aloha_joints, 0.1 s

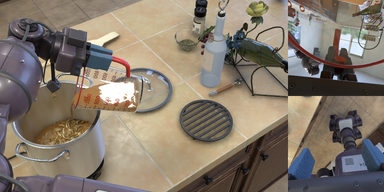R joints 142 36 -93 82 -39 91 -109, 452 85 538, 0 0 -100, 0 -100 0, 94. L joints 76 117 -79 92 -3 82 -90, 440 520 417, 24 -89 -39, 96 26 0, 10. Torso joints 288. Camera -112 314 921, 67 14 -73, 20 -98 -1
[1.329, 2.038, -1.383, 1.599, -0.053, 1.439, -1.571, 0.11, 2.471, 0.626, -1.630, 1.426, -0.675, 1.596, -1.906, 1.00, 0.288]

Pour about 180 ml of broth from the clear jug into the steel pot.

[1.319, 2.035, -1.405, 1.576, 0.002, 1.462, -1.603, 0.00, 2.470, 0.626, -1.630, 1.427, -0.675, 1.595, -1.906, 1.00, 0.288]
